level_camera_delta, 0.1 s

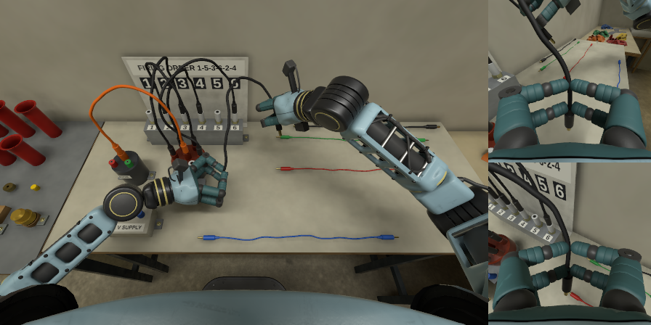R 71 380 413, -38 64 67, 87 -1 50, 1, tips 19 -8 109, 19 9 109, -19 7 109, -19 -7 109. L -37 440 250, 89 23 40, 41 0 -91, 0, tips 19 8 109, 19 -8 109, -19 -9 109, -19 10 109. Base. Head 0 57. Camera 571, 0 84 54, 100 0 0

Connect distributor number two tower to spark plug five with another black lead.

R450497487518511510499t500508494i500488492m500490492r500510492 L445498499506487488500t500491493i500514489m500514489r500486489 B500500500 E499500
